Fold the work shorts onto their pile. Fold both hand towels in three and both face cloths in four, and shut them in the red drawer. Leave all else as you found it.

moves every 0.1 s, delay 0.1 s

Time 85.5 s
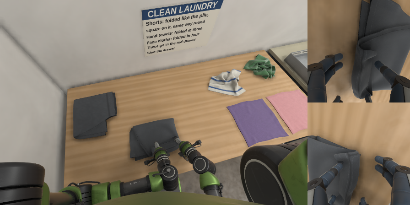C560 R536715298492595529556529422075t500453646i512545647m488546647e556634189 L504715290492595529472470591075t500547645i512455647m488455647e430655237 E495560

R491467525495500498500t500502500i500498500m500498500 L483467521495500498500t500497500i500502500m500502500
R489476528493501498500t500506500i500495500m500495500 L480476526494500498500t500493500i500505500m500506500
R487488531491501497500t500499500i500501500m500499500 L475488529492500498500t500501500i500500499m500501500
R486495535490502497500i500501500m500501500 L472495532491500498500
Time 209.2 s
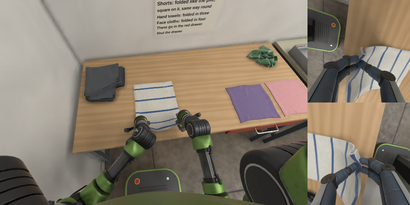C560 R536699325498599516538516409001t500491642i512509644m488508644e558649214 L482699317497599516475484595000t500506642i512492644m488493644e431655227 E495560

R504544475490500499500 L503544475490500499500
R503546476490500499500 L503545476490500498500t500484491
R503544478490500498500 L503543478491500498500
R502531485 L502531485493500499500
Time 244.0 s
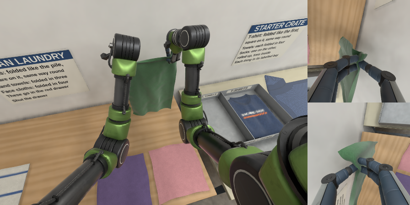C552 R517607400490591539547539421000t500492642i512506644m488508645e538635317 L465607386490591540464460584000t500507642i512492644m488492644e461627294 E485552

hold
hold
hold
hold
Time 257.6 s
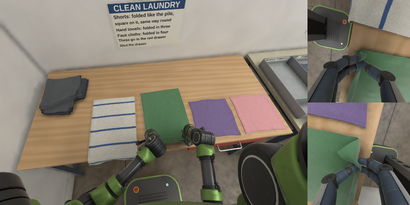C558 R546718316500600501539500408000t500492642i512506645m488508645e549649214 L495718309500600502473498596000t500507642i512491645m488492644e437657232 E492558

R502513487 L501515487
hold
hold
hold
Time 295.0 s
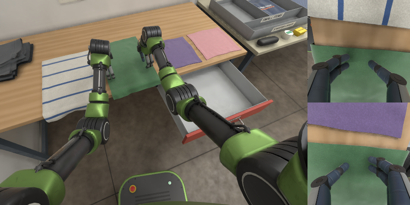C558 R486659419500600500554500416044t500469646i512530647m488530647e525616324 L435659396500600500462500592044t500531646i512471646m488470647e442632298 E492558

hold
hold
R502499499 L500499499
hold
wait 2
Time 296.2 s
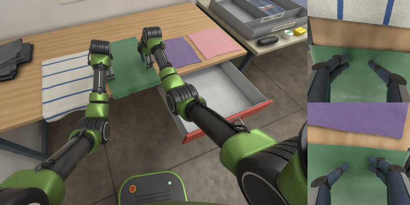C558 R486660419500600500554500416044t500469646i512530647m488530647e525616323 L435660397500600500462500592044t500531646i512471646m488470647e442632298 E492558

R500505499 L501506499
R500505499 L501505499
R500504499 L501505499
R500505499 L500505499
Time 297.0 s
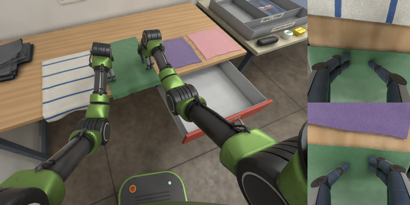C558 R486663420500600500554500416044t500469646i512530647m488530647e525616324 L435663397500600500462500592044t500531645i512471646m488470646e442633298 E492558

Li500499501
Lm500499500
hold
R501500499t500499500
L500501499
R501501499 L501502499
R501502499 Li500499500
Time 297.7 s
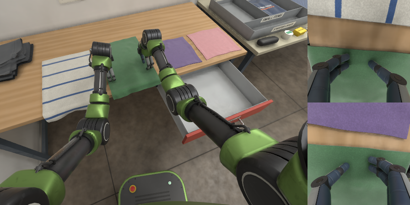C558 R486663420500600500554500416044t500469646i512530647m488530647e525616324 L435663397500600500462500592044t500531645i512470647m488470646e442633298 E492558

L500502499m500500501
R501502499 L500503499
R500503499t500501500i500499500m500499500 Li500501500m500501500
Rt500505499i500497500m500497500 Lt500496499i500503499m500504499
Rt500513497i500491498m500491498 Lt500488497i500510498m500510498
Rt500519494i500485496m500485496 Lt500481494i500515496m500515496
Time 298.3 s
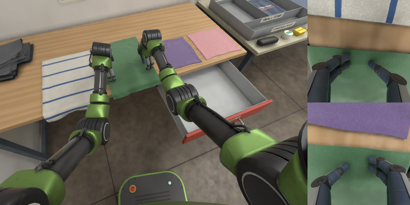C558 R486663420500600500554500416036t500474645i512527646m488527646e525616324 L435663397500600500462500592036t500527644i512473646m488474646e442633298 E492558

Rt500517495i500486497m500486497 Lt500482495i500514497m500514497
Rt500507498i500492499m500492499 L500502499t500491498i500508499m500508499
R501501499t500500502i500498501m500498501 Lt500499502i500502501m500502501
Rt500497503 L501501499t500503503i500499502
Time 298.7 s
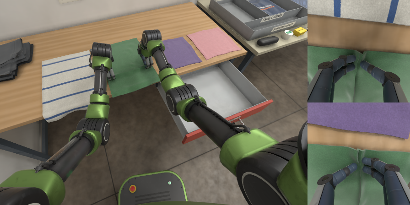C558 R486663420500600500554500416011t500487641i512515644m488515644e525616324 L435663397500600500462501592010t500512641i512486643m488485644e442633298 E492558

R501502499t500496503i500501502m500501502 L500502499t500504503m500499502
Ri500502502m500502502 Li500498502
R500503499t500497502 Lt500503502m500498502
Rt500496501i500503501m500503501 Lt500504502i500497502m500497501
Rt500494501i500505501m500506501 Lt500507502i500494502m500494501
Rt500491502i500508502m500508502 Lt500509502i500491502m500491502
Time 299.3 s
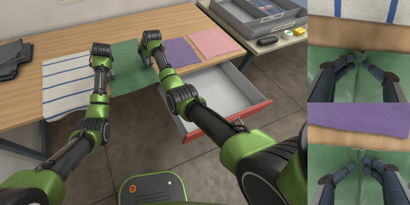C558 R486663420500600500554500416015t500484644i512516645m488516645e525616324 L435663397500600500462500592013t500516644i512485645m488485645e442633298 E492558

Rt500492502m500508502 Lt500510502i500490502m500491502
Rt500492502i500508502m500508502 Lt500509501i500490501m500492501
Rt500493501i500507501m500508501 Lt500508501i500491501m500492501
Rt500494501i500507501m500508501 L501503499t500507501m500493501
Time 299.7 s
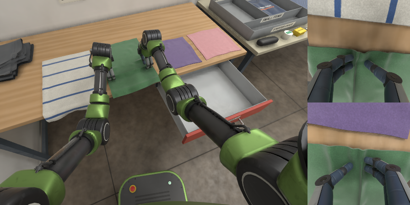C558 R486663420500600500554500416028t500477645i512522646m488521646e525616324 L435663397500600500462500592028t500523645i512478646m488478646e442633299 E492558

R501504499t500497501i500504501m500504501 Lt500505501m500496501
Rt500502500i500499500m500498500 Lt500497500i500501500m500502500
R501503499t500511497i500492498m500491498 Lt500487496i500509498m500510497
Rt500518493i500486496m500486496 L500503499t500478492i500517496m500517495
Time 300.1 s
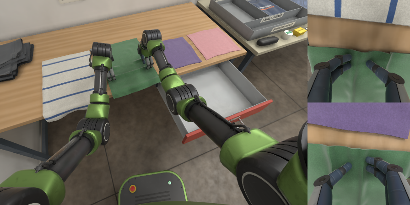C558 R486663420500600500554500416027t500478645i512522646m488522646e525616324 L435663397500600500462500592027t500522644i512477645m488478646e442633298 E492558

Rt500518493i500485496m500485496 Lt500478491i500518495m500518494
Rt500515494i500487496m500487496 Lt500485494i500514496m500514496
R500501498t500507498i500492498m500492498 L500501499t500494499i500508499m500508499
Rt500502501i500497500m500496500 Lt500499501i500504500m500504500
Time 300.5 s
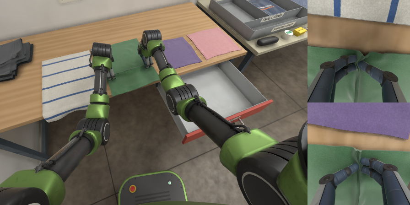C558 R486663420500600500554500416003t500492640i512511643m488511643e525616324 L435663397500600499462501592001t500507639i512489643m488489643e442633298 E492558

R500502499t500499502i500499501m500498500 L500502499t500501503i500501501m500502501
Rt500497503i500501502m500500501 Lt500502503i500500501m500500501
R500503499t500496503i500501502m500501501 Lt500504503i500499501m500499501
Ri500501501 Li500498501
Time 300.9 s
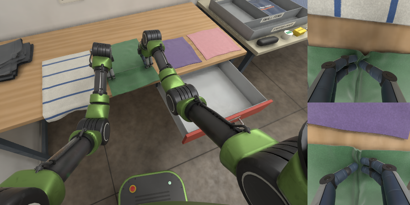C558 R486663420500600500554500416007t500488643i512512645m488512645e525616324 L435663397500600500462500592005t500510643i512489644m488489645e442633298 E492558

Rt500497502m500501501 Lt500506503i500496502m500497502
Rt500505499i500496499m500496499 Lt500501503i500500502m500501502
Rt500513494i500490496m500489496
Rt500519490i500485494m500484494 Lt500498501i500502501m500503501
Rt500517491 Lt500496501i500503501m500504501
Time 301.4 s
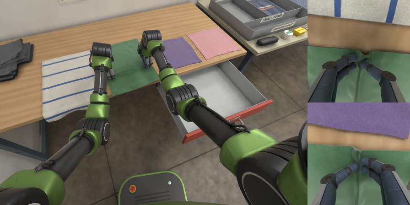C558 R486663420500600500554500416002t500491642i512510644m488510644e525616324 L435663397500600500462500592006t500512645i512489646m488489647e442633299 E492558

L500504499t500498500i500504500m500505500
Lt500501500i500505500m500506500
Rm500486494 L500504499i500506500m500502499
hold
Li500506500
L500503500t500494498i500505498m500506498
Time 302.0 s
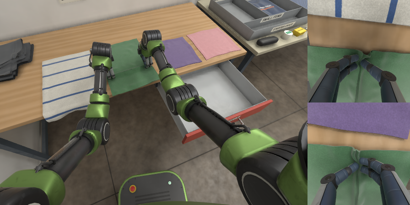C558 R486663420500600500554500416001t500491642i512509644m488510644e525616324 L435663397500600500462500592004t500513646i512493648m488490647e442633299 E492558

Lt500485493i500512494m500513495
Lt500476488i500518490m500520491
L500502499t500477487i500519489m500520490
Li500519490
hold
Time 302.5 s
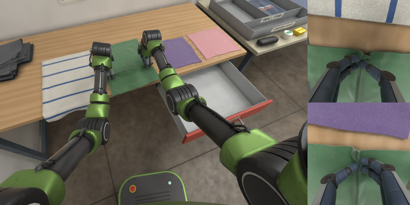C558 R486663420500600500554500416001t500491642i512509644m488510644e525616324 L435663397500600500462500592000t500509644i512494646m488494646e442633299 E492558

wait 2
R500495499 L499495500
R500488500 L499488500
R500481501 L499481501
R500476500m500486494 L500477500
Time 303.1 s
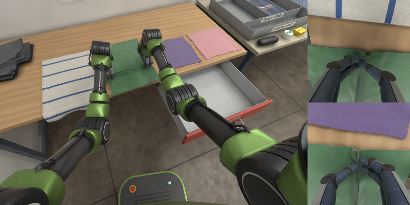C558 R486661420500600500554500416001t500491642i512509644m488510644e525616324 L435660397500600499462501592000t500509644i512494646m488494646e442632299 E492558

R500474500 L500475500
R500476499i500486495 L500477500
R500483500 L500484500
Ri500486494
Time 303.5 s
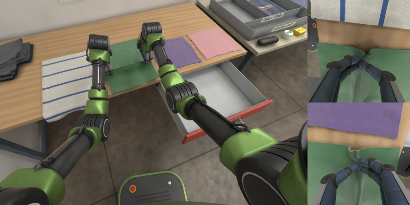C558 R486653420500600500554500416001t500491642i512509645m488509645e524614325 L435653397500600500462500592000t500509644i512494646m488494646e442630301 E492558

Rt500517491m500485493
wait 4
L500499498
hold
hold
hold
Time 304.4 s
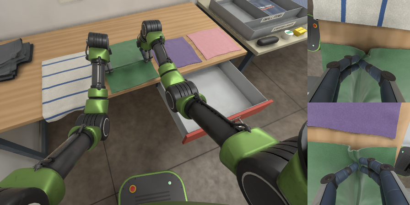C558 R486652420500600500554500416001t500491642i512509645m488509645e524614325 L435652397500600499462501592000t500509644i512494646m488494646e442630301 E492558

R501481498503500501500 L500481500503500501500
R501463498505500501500 L500463501505500502500
R502450497507500502500 L501450502508501503500
R503447496508500502500 L502447501508501503500
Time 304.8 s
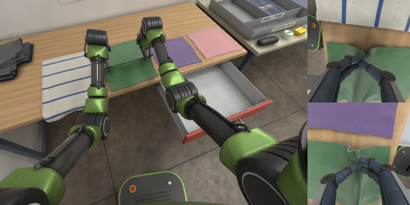C558 R486643420499600505554505416001t500491642i512508645m488509645e524614324 L435643398498600504462495592000t500509644i512494646m488494646e442628302 E492558

R504449495508500503500 L503449501508501503500
R505451495508500503500 L504451501508500503500
R506453495507499503500 L505454501508500503500
R507455495507499502500 L506456501508501503500
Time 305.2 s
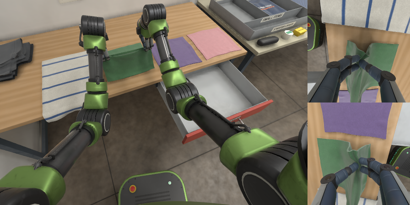C558 R487627419495599514554514417001t500491642i512508644m488509645e525615324 L436627399495599514463485592000t500509644i512494646m488495646e444625305 E492558

R507458495508499502500 L506458501507501503500
R508461494508500502500 L507461500507501503500m500517491
R510464493507500502500 L509464499507501502500
R512466492506501502500 L511465498506501502500
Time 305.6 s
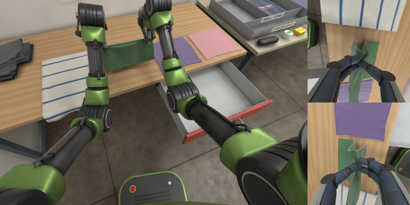C558 R490613418493597523554523419001t500491642i512508644m488509644e526615325 L438613399492597522465476591000t500509644i512495646m488495646e446622308 E492558

R516467489505501502500 L515467496506501501500
R520468487505501501500 L519469493505501501500
R526470484504501501500 L525470489505501501500
R531471482505501501500 L530471486505501501500
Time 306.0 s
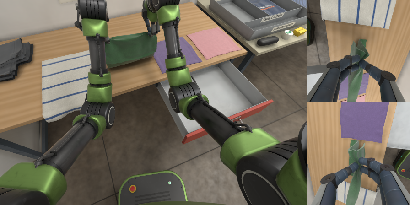C558 R496603414492595529552529420000t500491642i512508644m488509644e528615325 L443603398491595528466470589000t500509644i512495646m488495646e449620310 E492558

R535473480505501501500 L534473483505501501500
R538474477505501501500 L538474481505501501500
R541476476504501501500 L541476479505501501500
R544478474504501501500m500486494 L544478478505501501500
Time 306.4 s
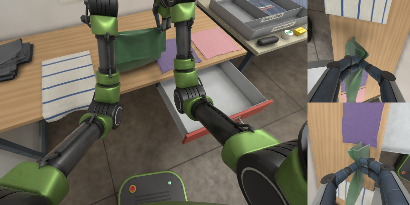C558 R508594408490593535551534421000t500491642i512508644m488509644e534618325 L455594392490593534467465588000t500509644i512495646m488495646e457619309 E492558

R547480473504501501500 L546480476504501501500
R546482473504501501500 L545482476504501501500
R533488480503501501500t500518491 L532488482503501501500
L517494490
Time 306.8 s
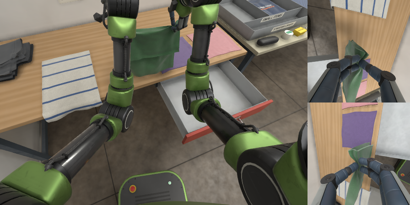C558 R522588400489591539549539422000t500491642i512508644m488509645e542620325 L470588386489592539469460586000t500509644i512495646m488495646e467618307 E492558

hold
Rm500485493
Ri500486494
R500498498
